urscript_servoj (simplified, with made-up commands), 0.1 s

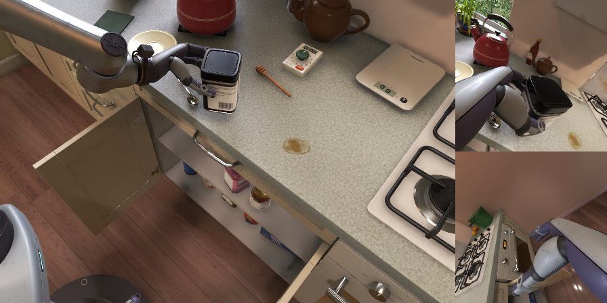R joints -40 -8 136 98 -69 16, 370 -231 1087, 90 18 -40, 5 -95 -31, 106, tips 16 -12 136, 28 115 137, 6 116 138, -18 116 134. L joints -6 21 107 53 -29 9, 633 258 1028, 74 -45 -50, -52 -86 0, 73, tips 16 -7 137, 27 -96 138, 5 -96 138, -16 -94 134. Camera 446 -279 1571, 22 51 -83, 93 -36 2
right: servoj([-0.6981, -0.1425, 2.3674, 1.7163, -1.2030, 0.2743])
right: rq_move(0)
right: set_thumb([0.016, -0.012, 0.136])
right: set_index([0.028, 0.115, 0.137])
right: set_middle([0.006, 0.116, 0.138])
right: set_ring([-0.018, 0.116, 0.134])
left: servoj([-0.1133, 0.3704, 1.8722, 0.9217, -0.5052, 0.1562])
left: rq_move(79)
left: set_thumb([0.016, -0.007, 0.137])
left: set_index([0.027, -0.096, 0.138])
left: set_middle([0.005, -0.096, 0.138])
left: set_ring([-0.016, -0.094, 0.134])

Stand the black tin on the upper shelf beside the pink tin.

left: servoj([-0.2150, 0.2959, 2.0597, 0.9834, -0.6950, 0.2193])
left: rq_move(115)
left: set_thumb([0.019, -0.036, 0.134])
left: set_index([0.026, -0.078, 0.137])
left: set_middle([0.005, -0.087, 0.136])
left: set_ring([-0.016, -0.090, 0.134])
